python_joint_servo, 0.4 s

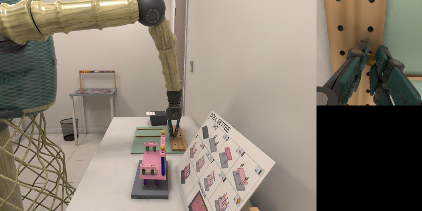R joints 102 6 34 84 -63 -39 -3, 777 -3 54, 0 0 -100, -89 46 0, 13. Torso joints 821. Base. Camera 412 -1042 493, 25 94 -25, 97 -25 0
arm.servo_j([1.781, 0.107, 0.591, 1.471, -1.103, -0.682, -0.060])
arm.gripper.move(0.013)
torso.move(0.821)
base.move(0.000, 0.000, 0.000)

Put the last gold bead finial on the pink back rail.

arm.servo_j([1.883, 0.209, 0.579, 1.589, -1.110, -0.700, -0.122])
arm.gripper.move(0.000)
